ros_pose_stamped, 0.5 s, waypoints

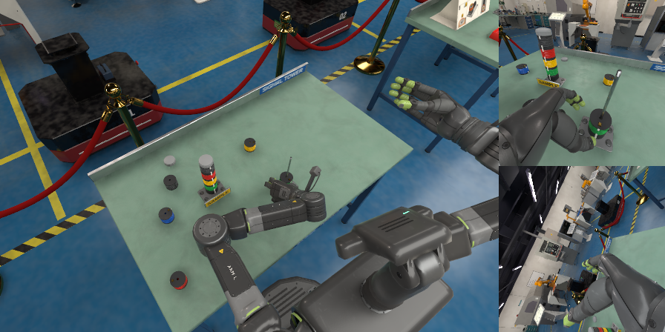R 292 -268 563, 80 59 7, 59 -76 -27, 96, tips 15 -12 123, 21 106 124, 4 106 125, -13 107 122, -28 104 102. L 434 -117 94, 40 -47 -79, -76 -65 0, 64, tips 15 -7 125, 24 -86 125, 6 -86 125, -10 -40 62, -21 -39 56. Base. Camera 78 272 970, 47 -31 -83, -54 -84 1
right_pose: {position: {x: 0.2921, y: -0.2679, z: 0.5626}, orientation: {x: -0.670, y: -0.124, z: -0.658, w: 0.320}}
right_gripper: {position: 0.0960}
right_thumb: {thumb_x: 0.0149, thumb_y: -0.0120, thumb_z: 0.1231}
right_index: {index_x: 0.0211, index_y: 0.1056, index_z: 0.1242}
right_middle: {middle_x: 0.0039, middle_y: 0.1063, middle_z: 0.1253}
right_ring: {ring_x: -0.0125, ring_y: 0.1067, ring_z: 0.1216}
right_little: {little_x: -0.0282, little_y: 0.1044, little_z: 0.1022}
left_pose: {position: {x: 0.4338, y: -0.1174, z: 0.0941}, orientation: {x: 0.858, y: -0.396, z: 0.297, w: 0.139}}
left_gripper: {position: 0.0639}
left_thumb: {thumb_x: 0.0154, thumb_y: -0.0070, thumb_z: 0.1246}
left_index: {index_x: 0.0238, index_y: -0.0858, index_z: 0.1254}
left_middle: {middle_x: 0.0061, middle_y: -0.0860, middle_z: 0.1252}
left_ring: {ring_x: -0.0095, ring_y: -0.0403, ring_z: 0.0620}
left_little: {little_x: -0.0212, little_y: -0.0389, little_z: 0.0558}
base: {forward: 0.0000, left: 0.0000, turn_left: 0.000}

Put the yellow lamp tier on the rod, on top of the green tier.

right_pose: {position: {x: 0.2921, y: -0.2674, z: 0.5627}, orientation: {x: -0.671, y: -0.125, z: -0.658, w: 0.320}}
left_pose: {position: {x: 0.5135, y: -0.0869, z: 0.1237}, orientation: {x: 0.834, y: -0.385, z: 0.358, w: 0.168}}
left_gripper: {position: 0.0646}
left_thumb: {thumb_x: 0.0155, thumb_y: -0.0072, thumb_z: 0.1245}
left_index: {index_x: 0.0237, index_y: -0.0853, index_z: 0.1254}
left_middle: {middle_x: 0.0060, middle_y: -0.0854, middle_z: 0.1253}
left_ring: {ring_x: -0.0095, ring_y: -0.0403, ring_z: 0.0651}
left_little: {little_x: -0.0216, little_y: -0.0388, little_z: 0.0585}
base: {forward: 0.0001, left: 0.0001, turn_left: 0.000}
